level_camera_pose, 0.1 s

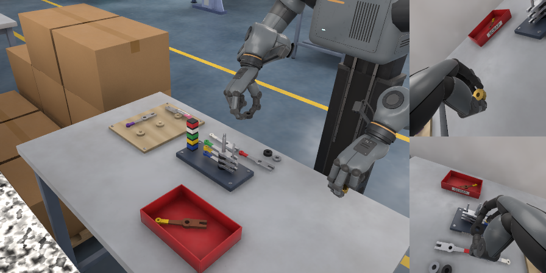R 127 476 836, 24 94 -22, -82 7 -57, 11, tips 17 27 108, 25 64 109, 6 45 63, -14 43 57. L 339 544 628, -1 100 0, 81 1 59, 21, tips 16 -27 123, 25 -65 125, 6 -64 125, -14 -42 56. Base. Camera 619, 1 55 84, 100 -2 0
R532619459524594478418507443011t500500500i500500500m500500500r500500500 L585636407499600500581501559021t500500500i500500500m500500500r500500500 B500500500

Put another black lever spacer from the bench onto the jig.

R523619451524594477418507443000t501504498i499492497r500499501 L585636407499600500581501559006t501484496i500509497m499507497
